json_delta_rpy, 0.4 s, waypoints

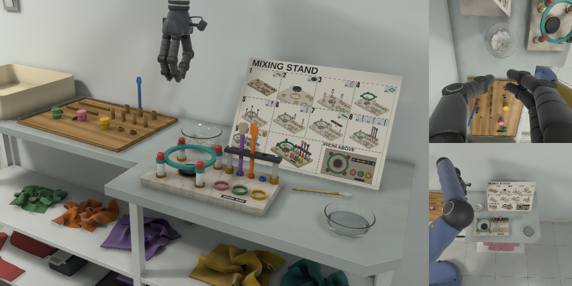R 860 -165 217, -4 -2 -100, -93 -37 4, 23, tips 0 -23 176, 15 22 178, -15 22 178. Base. Camera 134 -1137 518, 62 68 -40, 75 -66 3

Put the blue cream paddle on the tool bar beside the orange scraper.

{"arm": {"position": {"x": 11.2, "y": 167.4, "z": -16.7}, "rotation": {"roll": 0.4, "pitch": -1.3, "yaw": -1.0}, "thumb": {"thumb_x": 0.0, "thumb_y": 0.3, "thumb_z": -0.1}, "index": {"index_x": 0.0, "index_y": 0.1, "index_z": -0.1}, "middle": {"middle_x": 0.0, "middle_y": 0.1, "middle_z": 0.0}}}
